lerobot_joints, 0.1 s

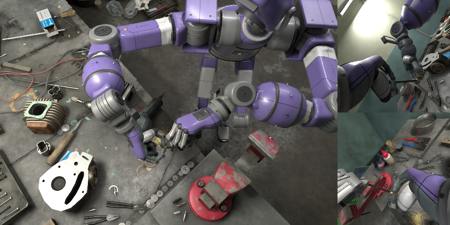R joints 123 77 -73 97 118 -74 59, 502 -267 223, -23 81 -53, 83 -12 -54, 0, tips 19 35 107, 21 55 107, 7 45 62, -10 43 56. L joints 128 7 -77 102 -145 53 -142, 529 -234 295, 63 -32 -71, -23 80 -56, 0, tips 17 -37 106, 19 -52 108, 6 -45 63, -10 -43 57. Torso joints 321. Camera 776 -248 1030, -44 -2 -90, -7 100 1
{"right_j1.pos": 122.9, "right_j2.pos": 76.7, "right_j3.pos": -73.1, "right_j4.pos": 96.9, "right_j5.pos": 118.3, "right_j6.pos": -74.5, "right_j7.pos": 59.4, "right_grip.pos": 0, "right_thumb_x.pos": 18.8, "right_thumb_y.pos": 35.3, "right_thumb_z.pos": 106.5, "right_index_x.pos": 21.4, "right_index_y.pos": 54.6, "right_index_z.pos": 107.4, "right_middle_x.pos": 6.6, "right_middle_y.pos": 45.4, "right_middle_z.pos": 62.4, "right_ring_x.pos": -10.0, "right_ring_y.pos": 43.2, "right_ring_z.pos": 55.7, "left_j1.pos": 128.4, "left_j2.pos": 6.9, "left_j3.pos": -77.4, "left_j4.pos": 101.7, "left_j5.pos": -145.3, "left_j6.pos": 53.2, "left_j7.pos": -142.4, "left_grip.pos": 0, "left_thumb_x.pos": 17.4, "left_thumb_y.pos": -36.7, "left_thumb_z.pos": 106.2, "left_index_x.pos": 19.5, "left_index_y.pos": -51.9, "left_index_z.pos": 108.1, "left_middle_x.pos": 6.3, "left_middle_y.pos": -45.4, "left_middle_z.pos": 63.5, "left_ring_x.pos": -10.1, "left_ring_y.pos": -42.9, "left_ring_z.pos": 56.8, "t1.pos": 321.1}

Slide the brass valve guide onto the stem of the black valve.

{"right_j1.pos": 121.9, "right_j2.pos": 77.4, "right_j3.pos": -72.9, "right_j4.pos": 97.3, "right_j5.pos": 119.6, "right_j6.pos": -72.7, "right_j7.pos": 58.3, "right_grip.pos": 0, "right_thumb_x.pos": 19.5, "right_thumb_y.pos": 42.6, "right_thumb_z.pos": 103.0, "right_index_x.pos": 21.0, "right_index_y.pos": 47.1, "right_index_z.pos": 102.2, "right_middle_x.pos": 6.6, "right_middle_y.pos": 45.4, "right_middle_z.pos": 62.4, "right_ring_x.pos": -10.0, "right_ring_y.pos": 43.3, "right_ring_z.pos": 55.8, "left_j1.pos": 128.4, "left_j2.pos": 6.8, "left_j3.pos": -77.4, "left_j4.pos": 101.7, "left_j5.pos": -145.3, "left_j6.pos": 53.2, "left_j7.pos": -142.3, "left_grip.pos": 0, "left_thumb_x.pos": 17.7, "left_thumb_y.pos": -41.6, "left_thumb_z.pos": 103.4, "left_index_x.pos": 20.1, "left_index_y.pos": -47.7, "left_index_z.pos": 105.6, "left_middle_x.pos": 6.3, "left_middle_y.pos": -44.6, "left_middle_z.pos": 63.2, "left_ring_x.pos": -10.0, "left_ring_y.pos": -42.8, "left_ring_z.pos": 56.9, "t1.pos": 321.1}
